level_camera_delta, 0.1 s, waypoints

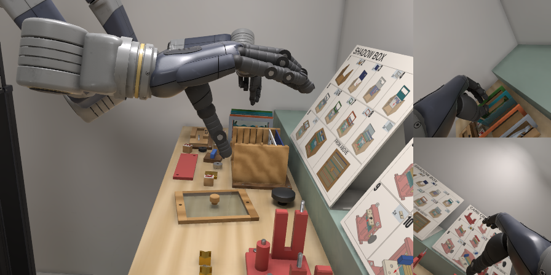R 67 113 430, 70 71 8, 70 -71 8, 96, tips 15 -12 123, 21 106 124, 4 106 125, -13 107 122, -28 104 102. L 161 254 1178, 7 98 18, -28 19 -94, 9, tips 15 -35 125, 24 -59 126, 6 -59 126, -10 -40 66, -22 -39 59. Base. Camera 406, 1 31 95, 100 -3 0

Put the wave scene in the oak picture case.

R500500499r500500500 L499524516499483503501t500500500i500500500m500499500r500500500l500500500 B500500500
